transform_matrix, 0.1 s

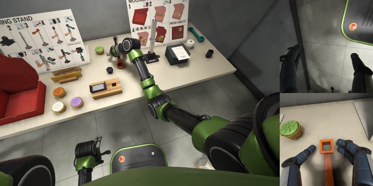R 768 42 844, 70 11 -71, 15 -99 0, 56, tips 0 -37 145, 12 35 146, -12 36 146. L 212 228 563, 39 2 -92, -92 -5 -39, 126, tips 0 75 145, 12 -74 147, -12 -74 147. Camera 99 -10 1406, 50 -8 -86, -16 -99 0
right matrix: 0.701 0.155 0.696 0.768 0.112 -0.988 0.107 0.042 0.704 0.003 -0.710 0.844; gripper: 0.056; thumb: 0.000 -0.037 0.145; index: 0.012 0.035 0.146; middle: -0.012 0.036 0.146
left matrix: 0.049 -0.921 0.387 0.212 -0.999 -0.045 0.019 0.228 0.000 -0.388 -0.922 0.563; gripper: 0.126; thumb: 0.000 0.075 0.145; index: 0.012 -0.074 0.147; middle: -0.012 -0.074 0.147

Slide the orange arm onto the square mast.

right matrix: 0.700 0.157 0.696 0.769 0.114 -0.988 0.109 0.042 0.705 0.003 -0.709 0.841; index: 0.012 0.036 0.146
left matrix: 0.049 -0.920 0.388 0.212 -0.999 -0.045 0.020 0.228 -0.001 -0.389 -0.921 0.563
